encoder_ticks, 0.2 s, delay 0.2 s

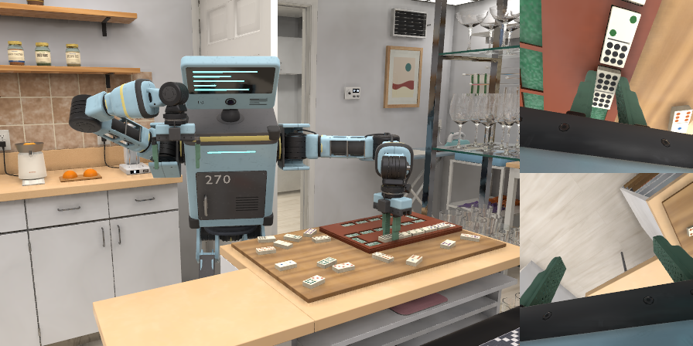R joints 149 42 -92 114 -60 98 -107, 396 -172 263, 0 0 -100, 0 100 0, 110. L joints 119 74 -97 97 90 -86 -43, 477 470 44, 1 1 -100, 92 40 1, 26. Torso joints 416. Base. Camera 1668 -57 470, -98 10 -18, 11 99 -1
3738,2531,1001,3345,1371,3166,835,110,3407,2887,941,3156,3073,1069,1561,26,416,0,0,2048

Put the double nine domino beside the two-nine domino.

3738,2531,1001,3345,1371,3166,835,110,3402,2888,940,3156,3071,1075,1557,38,416,0,0,2048
